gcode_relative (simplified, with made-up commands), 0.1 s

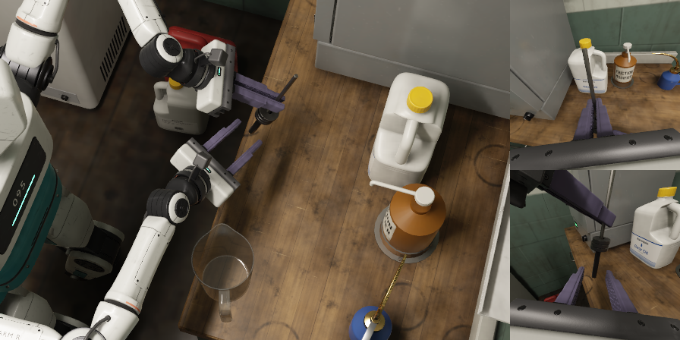R 473 289 147, 28 86 -43, 88 -41 -24, 48. L 524 332 245, 76 19 -62, 24 -97 1, 7. Camera 716 -372 1702, -12 36 -93, 95 30 -1

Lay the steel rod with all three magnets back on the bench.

T1 G91 G1 X-4.8 Y-17.6 Z10.3
T2 G91 G1 X-0.7 Y0.5 Z-1.9 A0.0 B0.0 C0.0 S0.0
